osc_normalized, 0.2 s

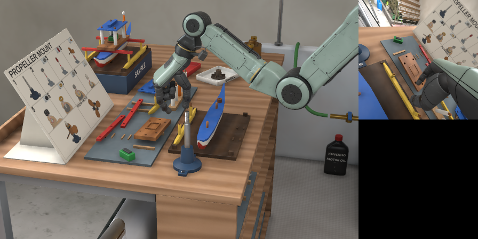R 680 15 81, -18 -17 -97, 83 50 -24, 19, tips 19 29 148, 20 83 150, 8 53 90, -13 48 79. Base. Camera -31 1499 804, 39 -82 -42, -91 -42 -1

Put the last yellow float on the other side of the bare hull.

[0.051, -0.059, 0.010, 0.011, -0.049, 0.226, 0.67, 0.000, 0.000, 0.000, 0.000, 0.000, 0.000, 0.000, 0.000, 0.000, 0.000, 0.000, 0.000, 0.000, 0.000, 0.000]
